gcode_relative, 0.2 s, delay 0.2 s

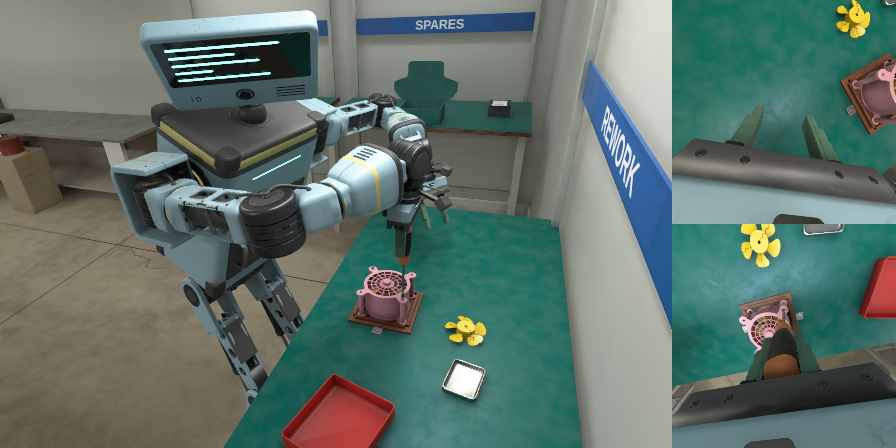R 470 30 227, -4 -1 -100, 23 -97 0, 29. L 418 340 126, 43 -22 -87, -46 -89 0, 55. Base. Camera 853 -707 751, -53 69 -49, 81 58 -6

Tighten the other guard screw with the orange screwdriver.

T1 G91 G1 X0.8 Y0.9 Z-0.1 A0.3 B-0.2 C-24.9 S0.0
